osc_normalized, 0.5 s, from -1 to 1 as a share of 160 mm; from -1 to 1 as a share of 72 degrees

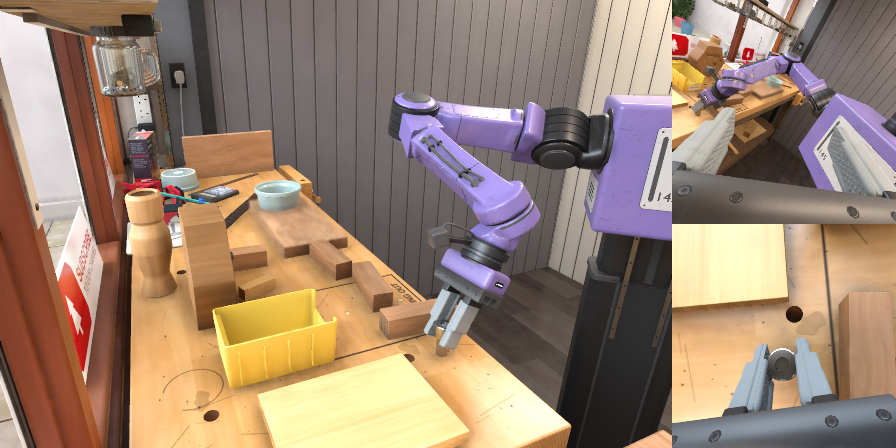R 468 -387 938, 39 -31 -87, -63 -77 0, 26. L 399 93 1256, -34 -94 -7, -91 31 27, 94. Camera 1060 -315 1346, -86 -36 -37, -38 92 -1

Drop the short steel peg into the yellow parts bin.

[0.099, -0.304, 0.398, -0.005, -0.003, 0.005, 0.65, 0.000, 0.000, 0.000, 0.000, 0.000, 0.000, -1.00]
